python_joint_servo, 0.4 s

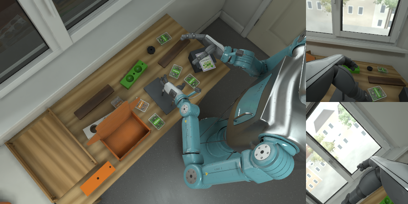R joints 7 4 -36 140 -30 -59 113, 439 -40 455, 68 74 -3, 74 -68 0, 96, tips 15 -12 123, 21 106 124, 4 106 125. L joints 30 29 -65 103 -2 -37 104, 456 -13 171, 15 -74 -66, -99 -12 -8, 87, tips 15 4 125, 21 -98 125, 4 -98 125. Torso joints 427. Base. Camera 361 492 1319, 11 -29 -95, -88 -47 4
right.servo_j([0.125, 0.075, -0.635, 2.447, -0.526, -1.027, 1.967])
right.gripper.move(0.096)
right.move_thumb(0.015, -0.012, 0.123)
right.move_index(0.021, 0.106, 0.124)
right.move_middle(0.004, 0.106, 0.125)
left.servo_j([0.530, 0.506, -1.131, 1.795, -0.042, -0.645, 1.823])
left.gripper.move(0.087)
left.move_thumb(0.015, 0.004, 0.125)
left.move_index(0.021, -0.098, 0.125)
left.move_middle(0.004, -0.098, 0.125)
torso.move(0.427)
base.move(0.000, 0.000, 0.000)

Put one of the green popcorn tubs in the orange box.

right.servo_j([0.124, 0.076, -0.635, 2.447, -0.526, -1.025, 1.968])
left.servo_j([0.727, 0.181, -1.262, 1.475, 0.087, -0.837, 1.717])
left.gripper.move(0.088)
left.move_thumb(0.015, 0.005, 0.124)
